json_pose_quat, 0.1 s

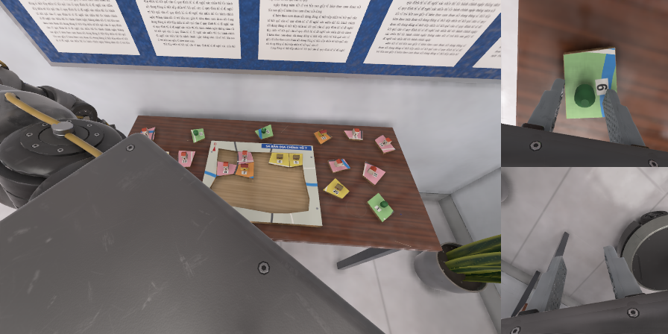R 400 -498 882, 1 0 -100, -100 6 -1, 44. L 127 694 789, 0 0 -100, 59 -81 0, 44. Base. Head 40 57. Camera 103 45 1471, 41 35 -84, 64 -77 0
{"right": {"position": [0.400, -0.498, 0.882], "rotation": [0.002, -0.686, 0.727, -0.001], "gripper": 0.044}, "left": {"position": [0.127, 0.694, 0.789], "rotation": [0.000, -0.951, -0.310, -0.001], "gripper": 0.044}, "base": [0.000, 0.000, 0.000], "head": [0.699, 0.999]}

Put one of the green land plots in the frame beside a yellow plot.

{"left": {"position": [0.128, 0.694, 0.788], "gripper": 0.013}}
